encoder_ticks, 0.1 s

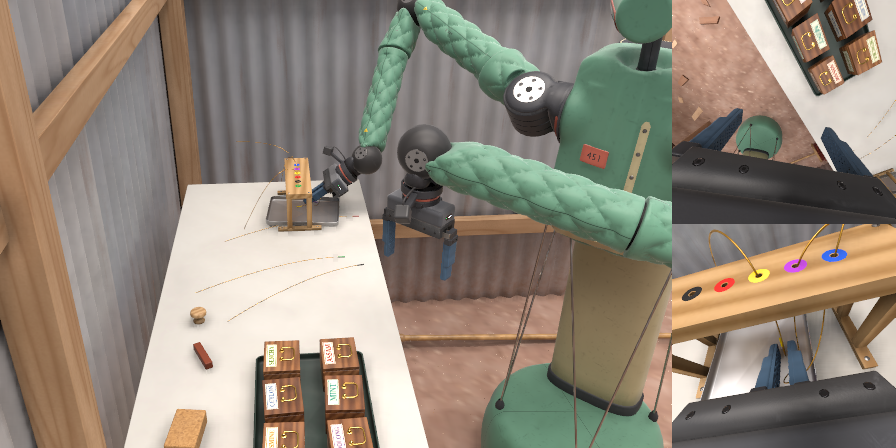R joints 50 119 -98 133 -5 -49 121, 355 -770 829, 57 -57 -59, -71 -71 0, 12. L joints 94 15 -80 88 -87 101 -107, 783 -115 1092, 0 0 -100, 0 -100 0, 110. Torso joints 616. Camera 1665 442 1740, -67 -56 -49, -65 76 0
2612,3405,938,3564,1992,1487,3430,12,3116,2221,1137,3049,1060,3195,835,110,616

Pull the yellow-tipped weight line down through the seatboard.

2612,3406,939,3564,1993,1487,3429,16,3116,2221,1137,3049,1060,3195,835,110,616
